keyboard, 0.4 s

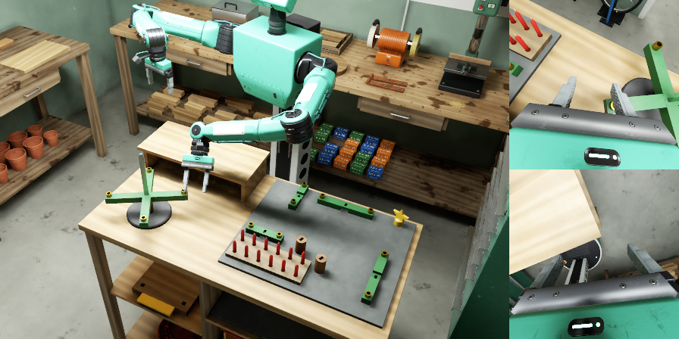R -363 1002 1801, 0 100 0, -77 0 64, 110. L -189 1173 1355, -10 70 -70, -99 -1 14, 60. Base. Camera 1319, 1 62 78, 100 -2 0

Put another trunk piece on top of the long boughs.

L> d85 f2 s39 k1 e6
